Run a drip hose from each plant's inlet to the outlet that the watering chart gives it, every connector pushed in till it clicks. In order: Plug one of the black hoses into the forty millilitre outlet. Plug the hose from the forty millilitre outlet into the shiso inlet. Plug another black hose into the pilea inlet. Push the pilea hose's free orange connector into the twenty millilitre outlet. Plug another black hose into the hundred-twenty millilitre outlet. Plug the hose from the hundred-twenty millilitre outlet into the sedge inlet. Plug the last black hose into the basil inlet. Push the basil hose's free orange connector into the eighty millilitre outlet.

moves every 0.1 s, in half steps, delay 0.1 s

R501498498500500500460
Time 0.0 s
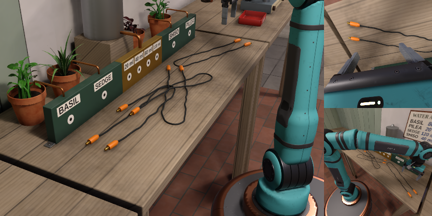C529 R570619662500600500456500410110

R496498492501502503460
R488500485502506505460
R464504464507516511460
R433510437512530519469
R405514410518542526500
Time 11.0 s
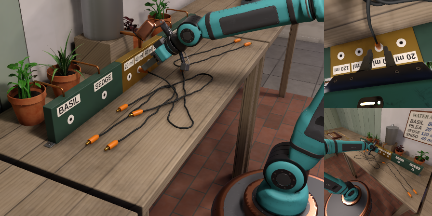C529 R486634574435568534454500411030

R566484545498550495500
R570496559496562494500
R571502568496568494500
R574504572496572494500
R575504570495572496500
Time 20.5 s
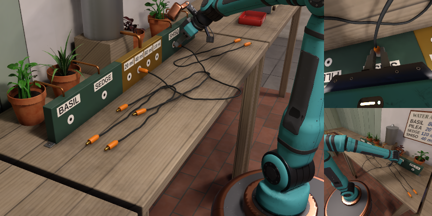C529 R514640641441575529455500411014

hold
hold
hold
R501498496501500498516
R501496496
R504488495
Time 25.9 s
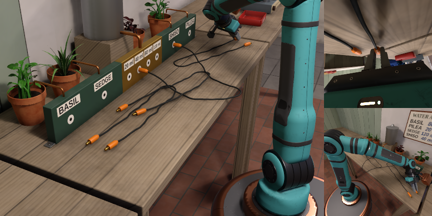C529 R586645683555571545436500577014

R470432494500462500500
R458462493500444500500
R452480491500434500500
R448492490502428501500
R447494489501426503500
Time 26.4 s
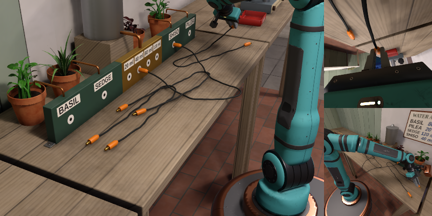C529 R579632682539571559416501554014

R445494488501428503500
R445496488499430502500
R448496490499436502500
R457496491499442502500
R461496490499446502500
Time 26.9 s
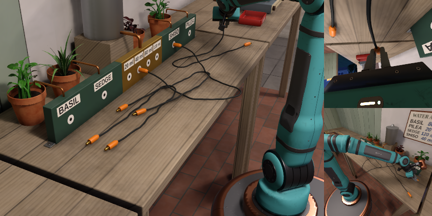C529 R567631680502571571400501502014

R461494490501448503500
R463494491502448501500
R461494490500448500500
R459496489500446500500
R457496489499444502500
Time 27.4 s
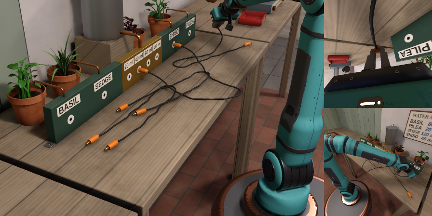C529 R558630678474571566407501462014

R452494487499438502500
R450492486499432502500
R448492485500432500500
R452494485502436501500
R464494487499450502500
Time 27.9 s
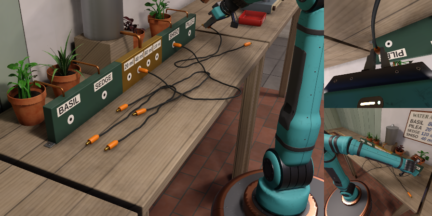C529 R547630676447571546435500424014

R480498491499468502500
R491498495500484500500
R498498495500494500500
hold
hold
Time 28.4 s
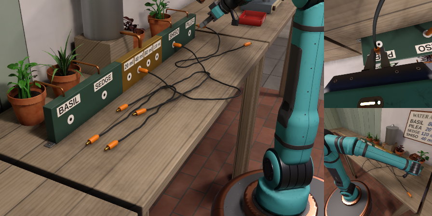C529 R542629675437570532455500411014

R498504499
R494514500
R486534503500498500500
R480548508
R479546510
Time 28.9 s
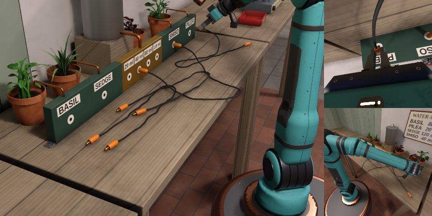C529 R541633675436570531456500410014

R479532510
R480514508
R480504508
R483498506
R485496505
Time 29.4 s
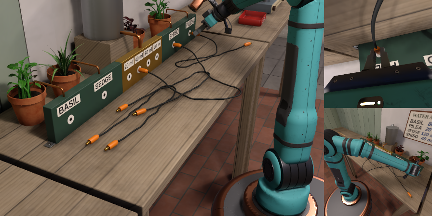C529 R536640678436571531456500410014

hold
hold
hold
R493498502
R488498504501500503500
R483500506
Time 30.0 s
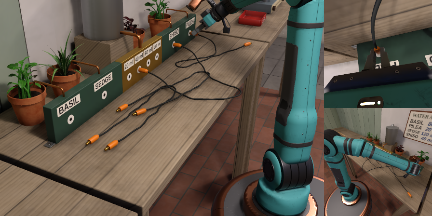C529 R534640678437571531456500410014

R482500508502500505500
R480500508
R483500506
R480500508
R479500510
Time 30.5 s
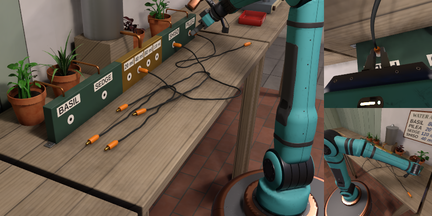C529 R533640679436571531457500410014

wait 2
R478498509503504503500
R477498511501504503500
R477500511504502506500
R475500510505498510500
R475500510505498508500
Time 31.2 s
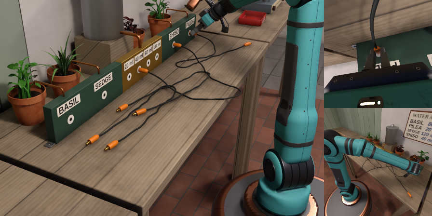C529 R533640679437572531456500410014

R475500510504500506500
hold
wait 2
R483500506503500503500
R490498503501500503500
R496498499502500501500
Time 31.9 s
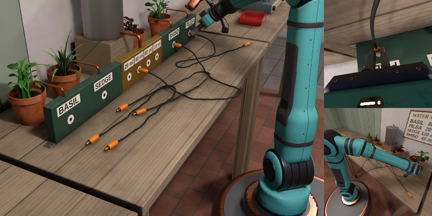C529 R533640679436571531456500410013

R501498496
R501498496500500500500
hold
hold
hold
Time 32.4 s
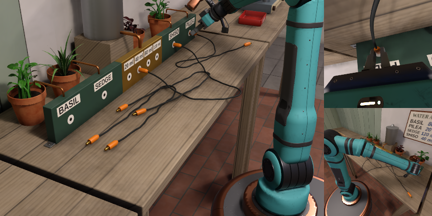C529 R533640679437571531456500410013

R499498497500500500516
R499498497
R499498497
hold
hold
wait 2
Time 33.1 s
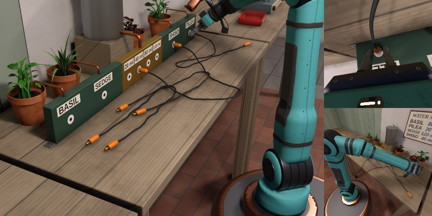C529 R533640679437571531456500410029

hold
hold
R501496498
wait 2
R501496498
R501494496
R506488496
R512480491
R526466488502502501500
R540454483502508501500
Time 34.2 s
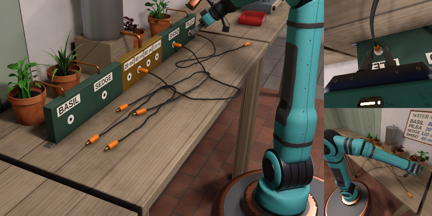C529 R534638678437571531456500410029

R554454481500522500500
R561464484500540500500
R565482490500556500500
R569494493500566500500
R566500494500568500500
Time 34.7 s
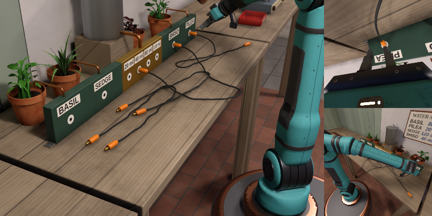C529 R547631676447571547434500425029

R563502495500566500500
R557500495501560498500
R553500494501556498500
R551498495501552498500
R551500495503552499500
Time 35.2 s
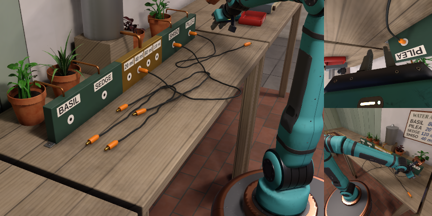C529 R560632675474571565407499464029

R551498495503552499500
R553498494501554498500
R558498493500558500500
R564500494500564500500
R569500493501570498500
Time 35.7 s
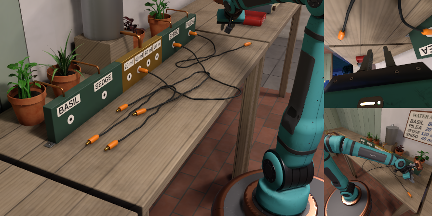C529 R572632674503571570400499505029

R571500492501574498500
R571500492501574498500
R572500490501574498500
R567502490499570497500
R561500490499564497500
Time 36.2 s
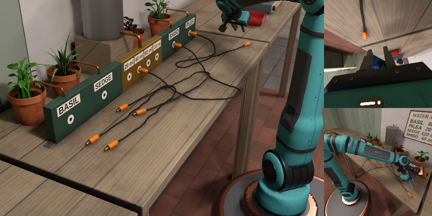C529 R588633672540571558418499557029

R546500491498548499500
R531498492500532500500
R515498495500516500500
hold
hold
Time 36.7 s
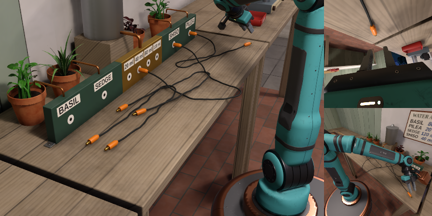C529 R595633671555571544438499578029

hold
R501508496
R501522496500498500500
R501550496498496499500
R501570496
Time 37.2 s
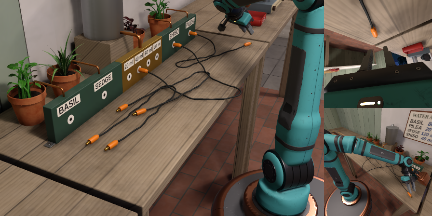C529 R595636671555571544438500578029

R501570498
R501554496
R501530498
R501514496
hold
